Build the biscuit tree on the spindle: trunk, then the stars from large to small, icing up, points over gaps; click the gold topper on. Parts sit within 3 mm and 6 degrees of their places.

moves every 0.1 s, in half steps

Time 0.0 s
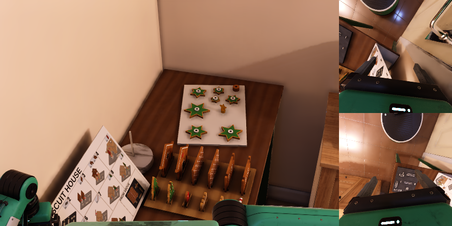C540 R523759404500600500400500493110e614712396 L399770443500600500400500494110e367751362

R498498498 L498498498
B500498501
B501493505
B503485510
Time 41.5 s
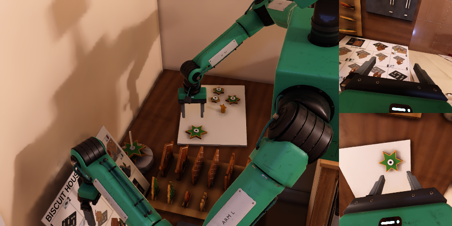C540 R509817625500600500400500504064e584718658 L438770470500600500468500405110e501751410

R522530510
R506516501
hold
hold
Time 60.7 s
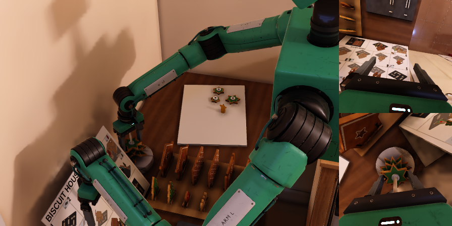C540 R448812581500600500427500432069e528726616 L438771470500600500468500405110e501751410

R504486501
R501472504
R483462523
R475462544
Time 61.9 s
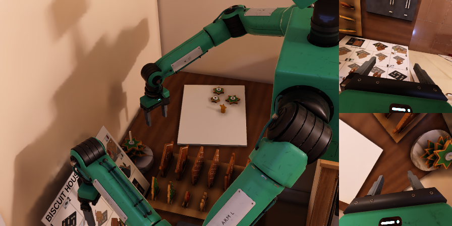C540 R474808611500600500424500436069e552721643 L438771470500600500468500405110e501751410

R592512562500504500500
R592512564500504500500
R590512564500504500500
R590512562500504498500
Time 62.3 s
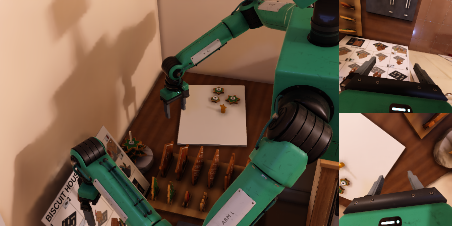C540 R493811625500600500422500438069e570718653 L438770470500600500468500405110e501751410

R590512562500504500500
R592512562500504500500
R592512562500504500500
R590512562500504500500
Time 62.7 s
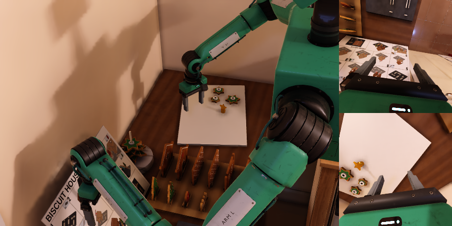C540 R511814638500600500420500440069e587714660 L438771470500600500468500405110e501751410

R590512562500504500500
R590512562500504498500
R590510562500504498500e561466512
R590510560500504500500
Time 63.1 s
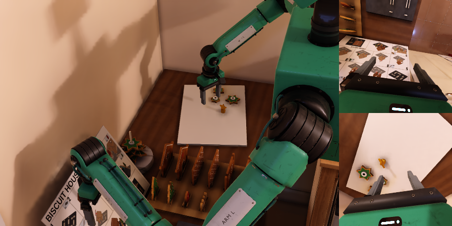C540 R530816652500600500418500442069e602708663 L438770470500600500468500405110e501751410

R588510562500504500500
R588512560500504500500
R583512557500504500500
R574512551
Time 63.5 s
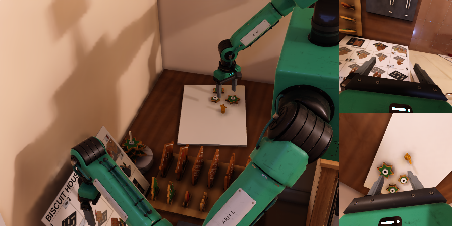C540 R546819663500600500417500444069e614702664 L438770470500600500468500405110e501751410

R554514537500502500500
R531512520
R513508507
hold
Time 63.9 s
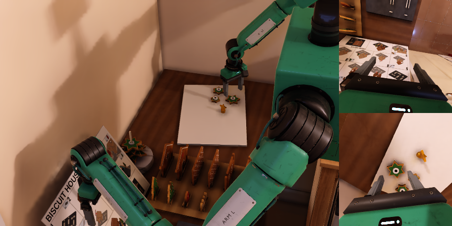C540 R553822669500600500417500445069e618700664 L438771470500600500468500405110e501751410

hold
hold
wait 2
R501496496
hold
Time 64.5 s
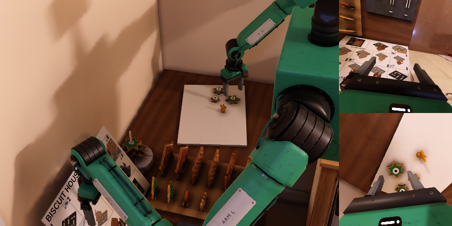C540 R553821668500600500417500445069e618700664 L438770470500600500468500405110e501751410

R501498496
hold
hold
R500506498
R501518496
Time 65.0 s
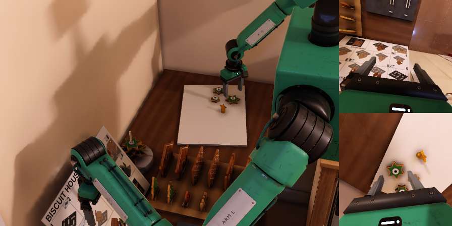C540 R553823668500600500417500445069e617701664 L438770470500600500468500405110e501751410

R501534494500502500500
R501542496500502500494
R501536496
R500520498500500500494
